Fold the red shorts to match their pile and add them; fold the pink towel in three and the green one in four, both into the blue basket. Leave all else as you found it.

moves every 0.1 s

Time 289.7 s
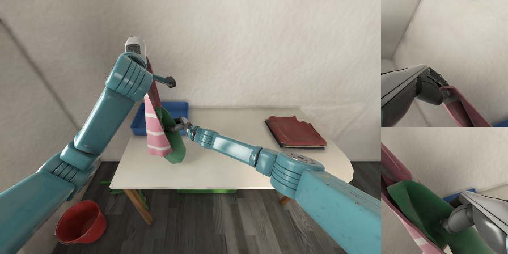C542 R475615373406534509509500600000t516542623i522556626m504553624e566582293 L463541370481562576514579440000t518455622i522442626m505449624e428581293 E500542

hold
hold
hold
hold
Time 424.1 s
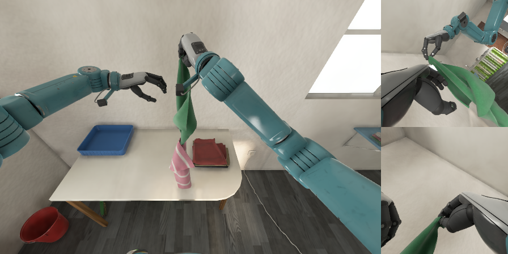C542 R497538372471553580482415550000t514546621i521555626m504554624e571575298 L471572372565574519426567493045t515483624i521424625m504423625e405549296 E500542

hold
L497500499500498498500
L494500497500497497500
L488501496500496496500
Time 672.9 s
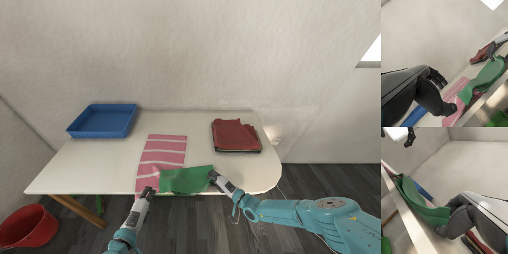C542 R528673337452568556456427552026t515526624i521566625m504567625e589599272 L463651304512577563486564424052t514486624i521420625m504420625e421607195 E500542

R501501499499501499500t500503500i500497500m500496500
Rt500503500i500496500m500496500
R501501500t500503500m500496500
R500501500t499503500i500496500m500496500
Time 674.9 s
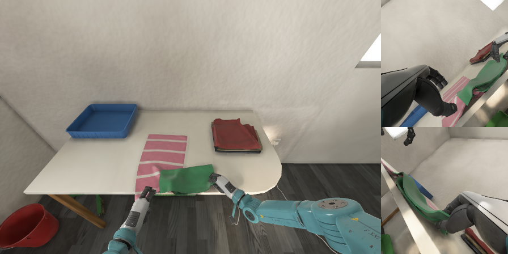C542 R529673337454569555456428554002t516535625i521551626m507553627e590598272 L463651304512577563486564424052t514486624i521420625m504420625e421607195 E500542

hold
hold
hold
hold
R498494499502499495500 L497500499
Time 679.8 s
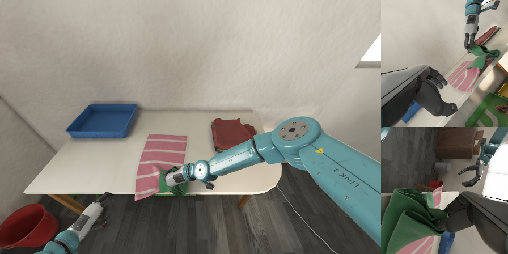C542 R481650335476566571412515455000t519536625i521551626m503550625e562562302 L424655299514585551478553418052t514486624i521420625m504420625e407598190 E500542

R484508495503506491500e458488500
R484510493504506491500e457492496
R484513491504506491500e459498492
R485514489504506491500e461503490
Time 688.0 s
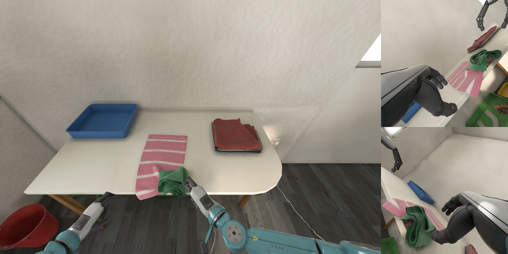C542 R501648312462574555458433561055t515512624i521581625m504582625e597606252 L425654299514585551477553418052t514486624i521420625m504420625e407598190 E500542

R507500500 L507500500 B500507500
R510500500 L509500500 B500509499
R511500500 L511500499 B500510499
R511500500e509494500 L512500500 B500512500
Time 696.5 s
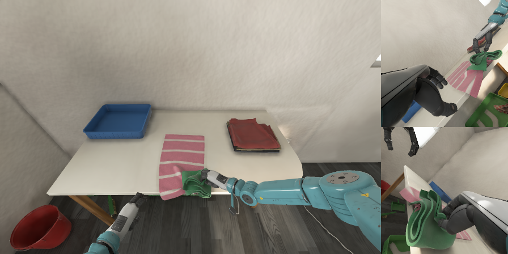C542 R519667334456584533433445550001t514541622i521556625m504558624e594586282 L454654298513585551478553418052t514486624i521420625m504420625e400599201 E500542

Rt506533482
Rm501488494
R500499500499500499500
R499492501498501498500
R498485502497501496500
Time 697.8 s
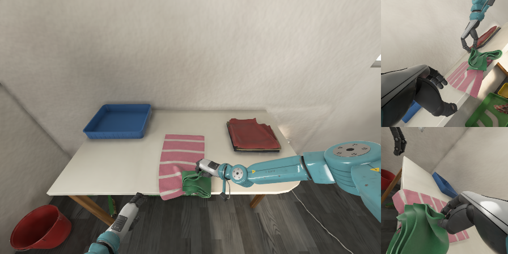C542 R514655337474594522429466562000t515541623i522555625m503556624e594571291 L454654298513585551478553418052t514486624i521420625m504420625e400599201 E500542

R490493508494504493500
R489494509494505493500
R488496509494505493500e470477516
R488497509493504493500e469481513
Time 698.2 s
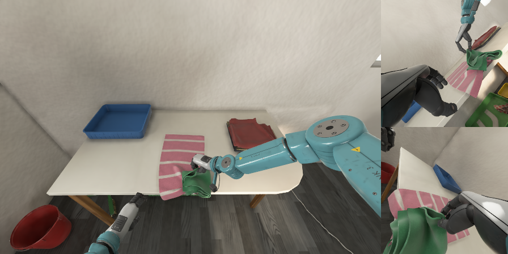C542 R509653341485598515431479569000t515541623i522555625m503556624e582560300 L454654298513585551478553418052t514486624i521420625m504420625e400599201 E500542

R487500509492502492500e466483511
R485503510492501491500e460484509
R484506510492501491500e454486507
R485507510492501492500e452490504
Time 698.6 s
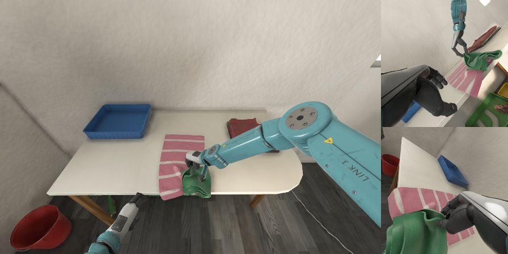C542 R504655345497600503430496572000t515540623i522555625m503556624e566554303 L454654298513585551478553418052t514486624i521420625m504420625e400599201 E500542

R489506508493500493500e464495500
R492504505495500495500e478501499
R494505504496501496500e486505498
R494505503496501496500e488507498
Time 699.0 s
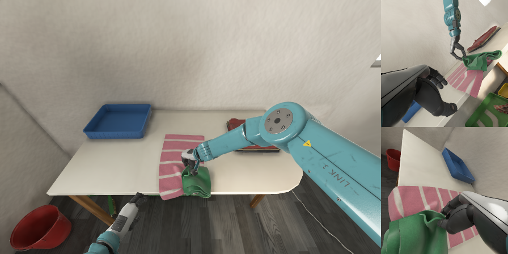C542 R501657347504600496431506572000t515540623i522555625m503556624e555553303 L454654298513585551478553418052t514486624i521420625m504420625e400599201 E500542

R494505504496500496500e489509497
R493507503497499497500e489512496
R493508503498500498500e493516496
R494509503497500497500e497521495
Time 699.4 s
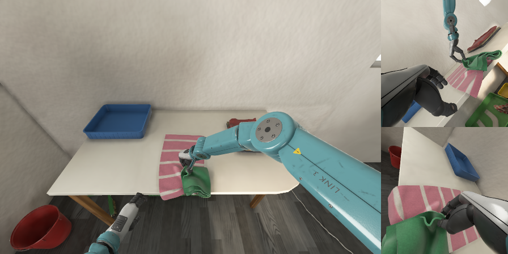C542 R498660348509599491431512571000t515540623i522554625m503556624e551558302 L454655298513585551478553418052t514486624i521420625m504420625e400599201 E500542

R496509503497500497500e498522494
R498509502497500497500e497520494
R499506501
hold
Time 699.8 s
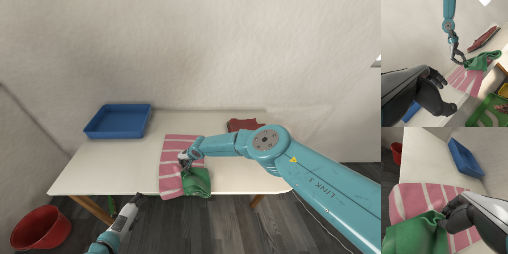C542 R497663349512598488432517571000t515540623i522554625m503556624e550566300 L454654298513585551478553418052t514486624i521420625m504420625e400599201 E500542

R500500500
hold
hold
R500500501
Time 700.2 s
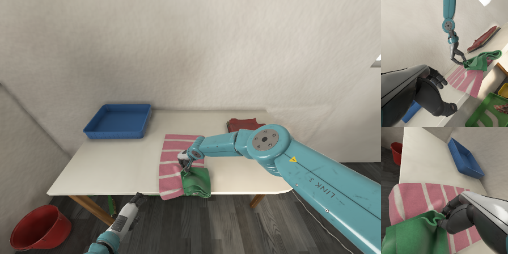C542 R497663348512599488432517571000t515540623i522554625m503556624e550566300 L454654298513585551478553418052t514486624i521420625m504420625e400599201 E500542

R499500501t505534482i497478489m502489495
R498500502t503522490i498486494m502493497
R497500504t501503499i499500499m501501500
R497500504t500493501i499506501m500505501
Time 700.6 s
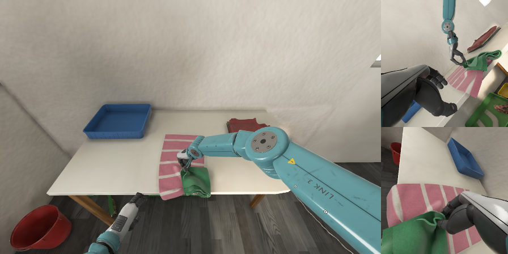C542 R496663350512599488432517571003t514539623i521556625m504557625e549567299 L454654298513585551478553418052t514486624i521420625m504420625e400599201 E500542

R497500504t501493501e499510496
R497500504t501489501i500508501m499507501
R499500503t500494500i500504500m500503500
R498499503t500494500i500506500m500506500
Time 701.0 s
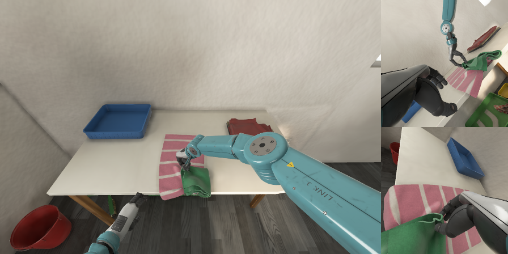C542 R495663351512599488432517571020t515529624i521564626m504564625e548571298 L454654298513585551478553418052t514486624i521420625m504420625e400599201 E500542

Rt500498500i500502500m500502500
R499500501t500495500i500506500m500506500e501506498
R499497502
R501493502502501502500
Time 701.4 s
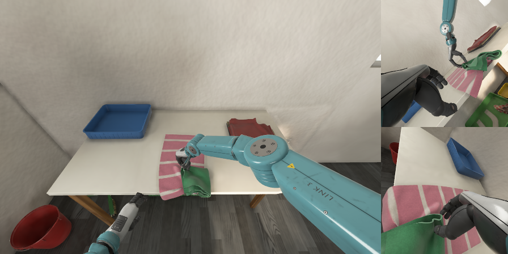C542 R495662352512599488432517571031t515525624i521570626m504570625e548572297 L454654298513585551478553418052t514486624i521420625m504420625e400599201 E500542

R501487500504501504500e520485509
R501481498505501505500t500499500e525481510
R501477498505502505500e524482509
R501478499504502504500e523487506
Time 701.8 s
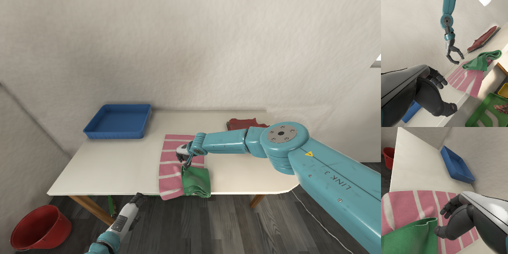C542 R495654352505600495433507574032t515524624i521570626m504570625e557565301 L454655298513585551478553418052t514486624i521420625m504420625e400600201 E500542

R502481497504502505500t500498500i500502500m500502500e525494503
R503485495507502506500e531503499
R507488492509503508500t500496500i500503500m500503500e537512494
R511490487510503508500e541518489
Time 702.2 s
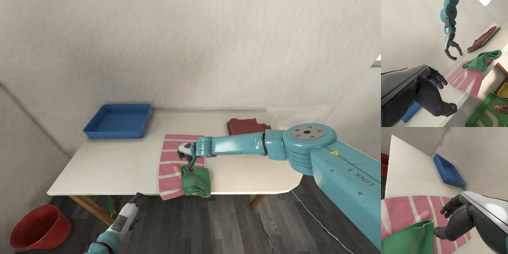C542 R497648350496600506435493576037t515521624i521573626m504573625e570566300 L454654298513585551478553418052t514486624i521420625m504420625e400600201 E500542

R514489484510503508500t500496500i500503500m500503500
R516490481510503508500
R517492479510503508500t500497500i500503500m500504500
R518494477510503508500i500503500
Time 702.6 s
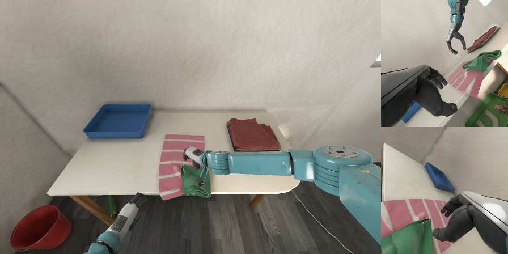C542 R503643342485597521441474576044t515517624i521576626m504577625e587575292 L454655298513585551478553418052t514486624i521420625m504420625e400600201 E500542

R518496476510503508500t500497500i500503500m500503500
R517498476510503508500i500503500m500502500
R516500477510504507500t501497500m500502500
R514503478508506505500i500502500m500502500e516521471
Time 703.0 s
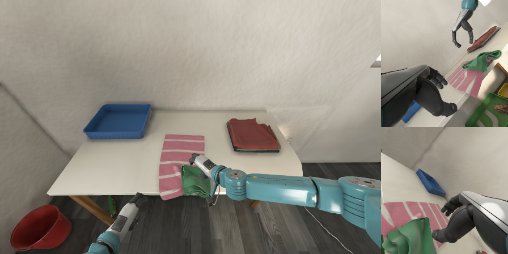C542 R510641333476590536449457575050t515515624i521579626m504579625e600585279 L454655298513585551478553418052t514486624i521420625m504420625e400600201 E500542

R511504478507507504500t500498500i500502500m500502500e511518475
R510505477506507503500
R510505477506508502500t500498500i500502500m500502500
R510506477506508502500
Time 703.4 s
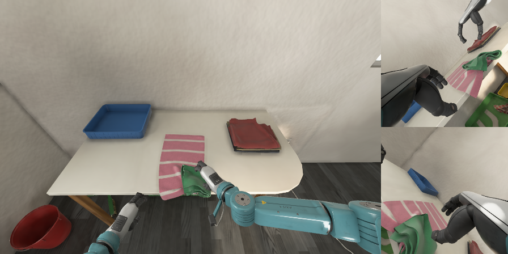C542 R514642324477586546459448575054t515513624i521581626m504581625e604592268 L454654298513585551478553418052t514486624i521420625m504420625e400599201 E500542

R510507477506508503500t500498500
R510508477506508503500i500501500m500501500
R509509475506508503500t500498500i500502500m500502500
R509511475506508503500e498512478
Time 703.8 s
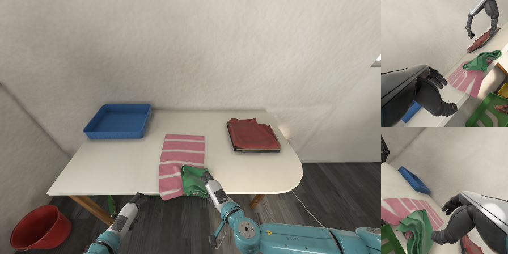C542 R519646314479580556471440575058t515511624i521583626m504583625e605599257 L454654298513585551478553418052t514486624i521420625m504420625e400599201 E500542

R508512475507508503500t500498500
R508513474507508503500m500501500
R506512477505506502500
R504507487
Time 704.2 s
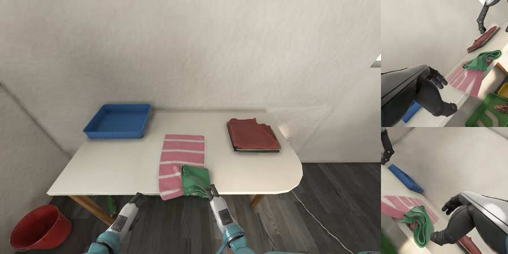C542 R522650305482574564480433572060t515509624i521584626m504584625e603603248 L454654298513585551478553418052t514486624i521420625m504420625e400600201 E500542

R501502497501501500500
hold
hold
hold
R500504500e500506492 L500503500e508505494
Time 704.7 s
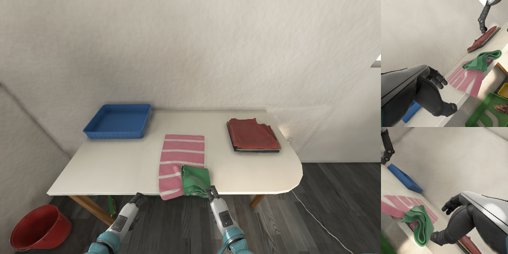C542 R522650305482574565481433571060t515509624i521584626m504584625e603604247 L454654298513585551478553418052t514486624i521420625m504420625e400600201 E500542

R500511500e499516480 L500510500e518514486
R500518500e497526472 L501519499e524522483
R500524500e495530472 L500525499e527526484
R500527500500500500500e494529475 L500528500e526527488
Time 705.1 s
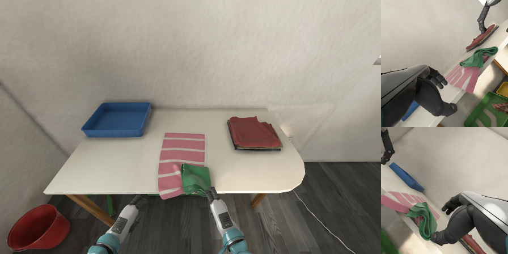C542 R522652303482574565480433572060t515509624i521584626m504584625e601607236 L454656297513585551478553418052t514486624i521420625m504420625e409602194 E500542

R500524500e495526481 L500524500e517523493
R500522500e495524484 L500522500e512521495
R500520500e496523486 L500520500e509520497
R500519500e496523487 L500520500e507520497
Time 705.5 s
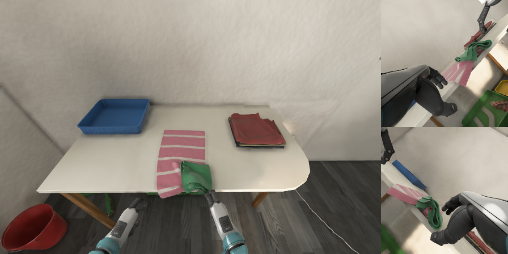C542 R522653301483574564480433572060t515509624i521584626m504584625e599609227 L454657295513585551478553418052t514486624i521420625m504420625e415602189 E500542

R500520500e495523486 L500519500e507520498
R500519500e493523483 L500519500e507519498
R500514500e494522482 L500514500e504517498
R500506500e494514484 Le502511498
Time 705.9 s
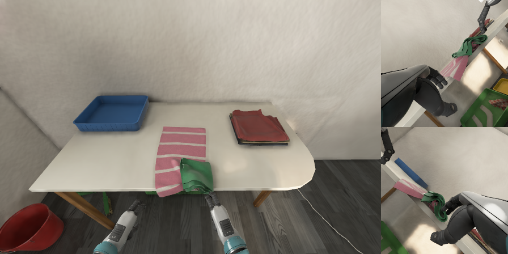C542 R522651299483574564480433572060t515509624i521584626m504584625e597609217 L454655292513585551478553418052t514486624i521420625m504420625e418601186 E500542

Re496505490 L500501501
hold
L500501500
hold
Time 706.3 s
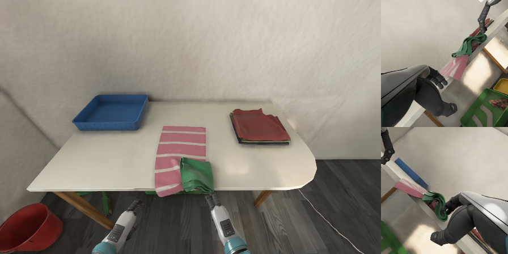C542 R522650298482574565480433572060t515509624i521584626m504584625e596609215 L454654292513585551478553418052t514486624i521420625m504420625e418601185 E500542

hold
R499498500502501501500t500497500i500503500m500503500 L504501501504500499500t501503500i500497500m500497500
R497496500505501501500 L508502501507500498500i500498500m500498500
R496496500506500501500t500495500i500505500m500505500 L509503502509500498500t500505500i500495500m500496500
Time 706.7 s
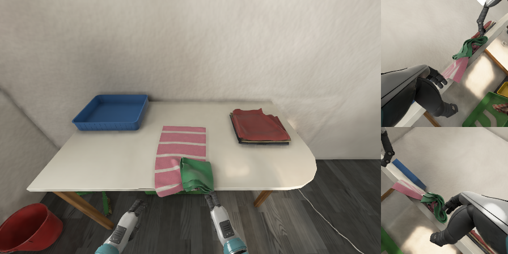C542 R521649298482571568482430569065t515507624i521586626m504587625e595610214 L456654293515581557479559422056t515489624i521418625m504418625e424602184 E500542

R496496502505500502500t500498500i500502500m500502500 L509503504509500498500t500502500i500498500m500498500
R496496503505501502500t500495500i500505500m500504500 L509503506509500497500t500505500i500495500m500495500
R496497503506501501500t500497500i500503500m500502500 L509503507509500497500t500502500i500498500m500498500
R496497503506500501500t500495500i500505500m500505500 L510503507509500498500t500505500i500495500m500495500
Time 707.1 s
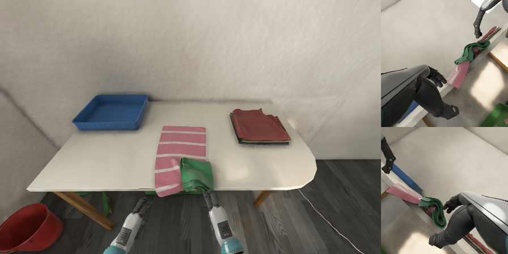C542 R519647300482565574484424563074t515503624i522591626m504591625e593611215 L460655295518572567482570430064t515493624i521414625m504414625e437604184 E500542

R496498504505500502500t500498500i500502500m500503500 L510503508509500498500t500502500i500498500m500498500
R496499505505501502500t500495500i500505500m500506500 L510503509509501498500t500506500i500495500m500494500
R496500506505501501500t500497500i500503500m500503500 L509502510509501498500t500502500i500498500m500498500e512508514
R496500508505500501500t500496500i500504500m500504500 L509502512507500498500t500504500i500496500m500496500e506508514
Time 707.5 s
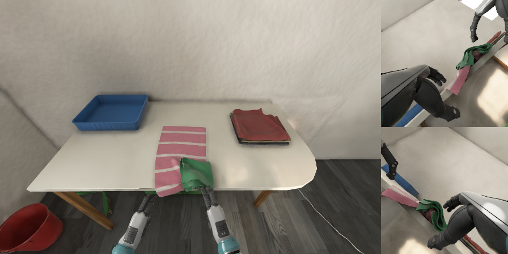C542 R518646302481559578486419557084t515498624i522596626m504596625e591612218 L464656300520562576483579440073t515497624i521409625m504409625e446608189 E500542

R496501511504500501500t500497500 L510502514505500498500e502509515
R496502514503501501500t500497500i499503500m500503500 L511502517505500498500t500503500i500497500m500497500e500509517
R496502517502501501500t500497500m500503500 L510502519505500499500t500502500e499509519
R496502518503501501500i500502500 L509502519504500499500t500503500i500498500m500498500e499509520
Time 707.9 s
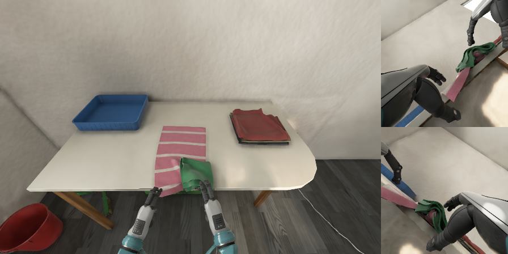C542 R516647309481555581488416553091t515494624i521600626m504600626e588614222 L469656307521555580485583446079t515500624i521406626m504406625e447612196 E500542

R497502517503501501500 L508502518504500499500t500502500e498508519
R497502516 L507501517e496507517
R497501514 L505500516e495505514
R497501513 L504500515e495504513
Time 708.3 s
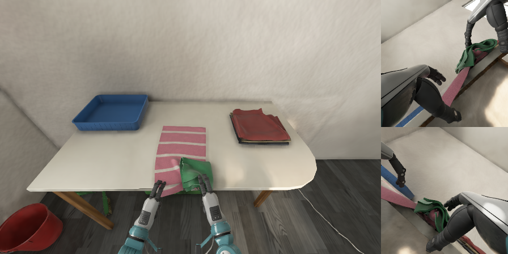C542 R515648315481553583489415552093t515493624i521601626m504600626e584615227 L472657314522553582486585449082t515502624i521405626m504405625e445615203 E500542

R497501513 L504501514e496504513
R497501513 L503501513e497504512
R498501511 L502500512e498503511
R499501507 L501500507e499502506
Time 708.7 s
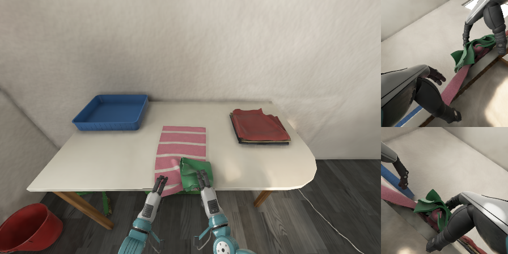C542 R514648320481553583489415552093t515493624i521601626m504600626e582616231 L473657320522553582486585449082t515502624i521405626m504405625e444616209 E500542

Le499501502
hold
hold
R500500500
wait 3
R500498499 Lt500497500i500501500m500501500
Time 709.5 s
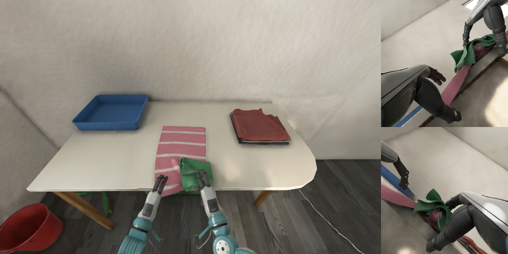C542 R514648320481553583489415552093t515493624i521601626m504600626e582616231 L473657320522553582486585449082t515502624i521405626m504405625e444616209 E500542

R500497499 L500499499t500492501i500504501m500502500
R500496499 L499498498t500499500i499500500m501500500
R500496499 L499497497t500492501i499505500m500503500
R500496499 L499496497t500500499i500499499
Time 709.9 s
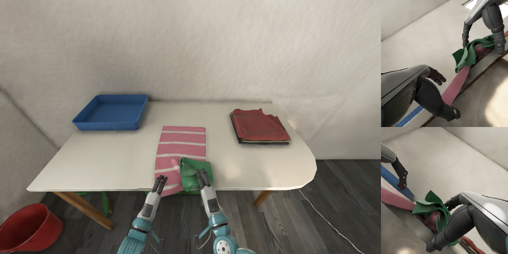C542 R514646320481553583488415552093t515493624i521601626m504600626e582616230 L473656319522553582486585449075t515497625i521408626m504406625e444616208 E500542

R500496500 L499495497t500497500i500503500m500505500
R500495500 L499494495i500501500m500501500
R500494500 L499494493t501490500i500508500m500504500
R500494500 L499492492t500499500i500501500m500502500
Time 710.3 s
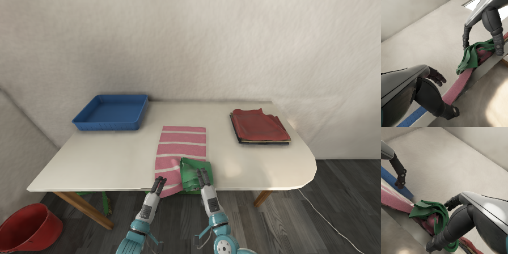C542 R513644320481553583489415552093t515493624i521601626m504600626e583616230 L472654317522553582486585449067t515493625i521412626m504410625e443615205 E500542

R500495500 L499491493t500497500i500504500m500505500
R500496500 L499492494i500504500m500505500
R500497500 L499493496t500494500i500504500m500502500
R500498500 L499493497t500500499i501500500m500502500
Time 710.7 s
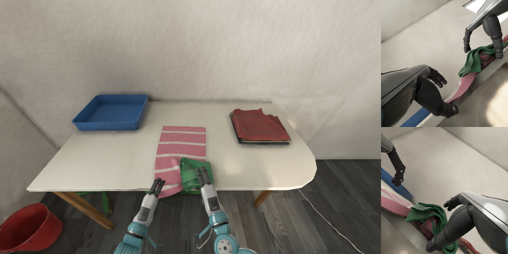C542 R513642320481553583489415552093t515493624i521601626m504600626e583615229 L472650314522553582486585449058t515489625i521416626m504416625e442614201 E500542

R500498500 L499493497t500497500i500504500m500505500
L499493498t500497500
R500499500 L499494498i500505500m500505500
L499496499t500494499i500504499
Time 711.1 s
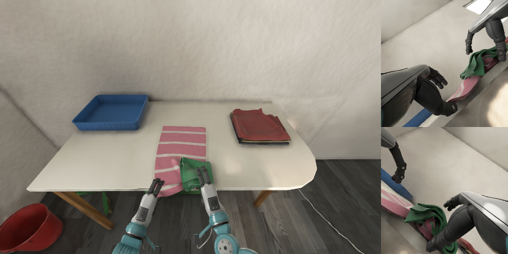C542 R513642320481553583489415552093t515493624i521601626m504600626e583615229 L471647313522553582486585449050t515486625i521420626m504420625e441613199 E500542

Lt501486498i500508499m500505499
Lt500501500i500501500m500501500
Li500498500m500499500
Lt499507501
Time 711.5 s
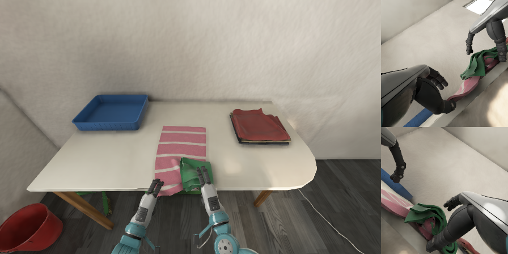C542 R513642320481553583489415552093t515493624i521601626m504600626e583615229 L471647313522553582486585449044t515482624i521424625m504423625e441613199 E500542

Li500498500
hold
R500500500499500499500t501501500i500499500 Lt500499500i500501500m500501500
R500501501497500499500t501508502i500496501m500498500 L500500500499500500500
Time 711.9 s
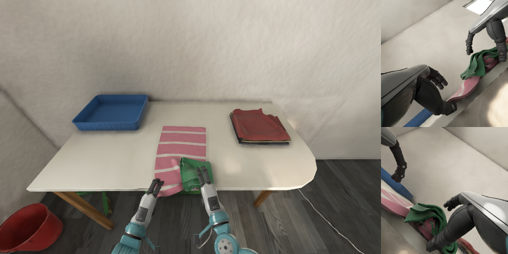C542 R514642320481554582488416553091t515494624i521600626m504600626e583615229 L471647313522553582486585449047t515484624i521422625m504422625e441613199 E500542

R500502501495500499500t500503500i500499500 L500500500498500500500t500498500i500501500
R500503501494500499500t500503500i500497500m500496500 L500500500498500500500t500493499i500504500m500502500
R500503501494500498500t500501499i500498499m500495500 L500500500498500501500t500498500i500501500
R500502501494500498500t500503500 L500500500498500501500t500495500i500503500m500502500
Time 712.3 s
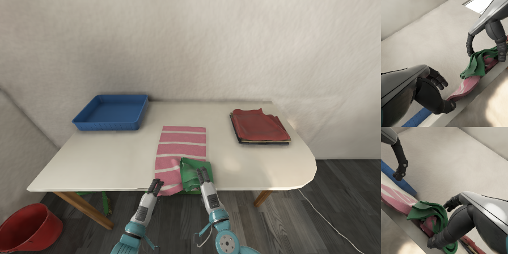C542 R514643320483561577486421560082t515499625i521596626m504595625e583616227 L471647313521556580485583446041t515480624i521425625m504424625e440613199 E500542

R500502500494500499500t500504500i500498500m500495500 L500500500498500501500t501488498i500508499m500505499
R500502500494500499500t500504500i500496500m500496500 L500500500498500500500t500501500i500500501m500501500
R500502501494500499500t500504500i500496500m500495500 L500500500498500500500t500493499i500505500m500504500
R500502501494500499500t500503500i500497500m500496500 L500500500498500500500t499504501i500500501m500501501
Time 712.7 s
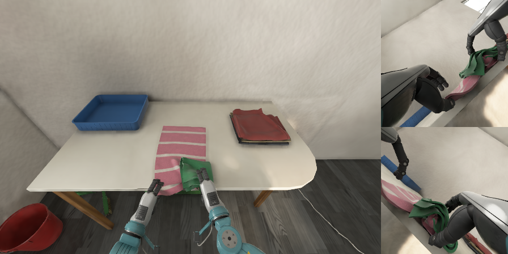C542 R514645320483568571485427566073t515503625i521592626m504590625e582616226 L471647313521558579485581444031t515474624i521429625m504428625e440613198 E500542

R500501501495500499500t500503500i500496500m500495500 L500500500498500501500t500501500i500502499m500500501
R500502500495500498500t500503500 L500500500498500501500t500493499i500507499m500503500
R499501500495500498500t500503500i500496500m500495500 Lt500501500i500501500m500501500
R499501500496500499500t500503500i500496500 L500501500498500500500t500494499i500504499m500503499
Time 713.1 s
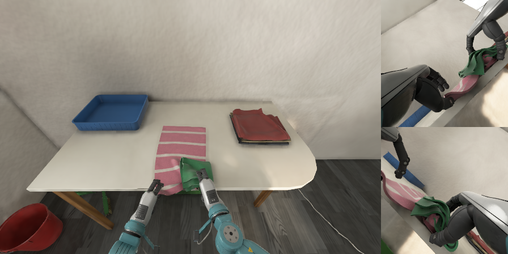C542 R513645320485573566483432572065t515507625i521587626m504584626e582616226 L471647313521560577484580442027t515473624i521433625m504429625e439613198 E500542

R500502500497500500500t500503500i500496500m500495500 L500501500498500500500t500502501i500500501m500503500
R501502500497500500500t500504500i500496500m500496500 L500500500498500501500t500498500i500502500m500502500
R501501500497500499500t500508500i500496500m500495500 L500500500498500501500t501490498i500507499m500504499
R500501500497500499500t500504500i500496500m500496500 L500500500498500500500t500500501i500501500m500501500
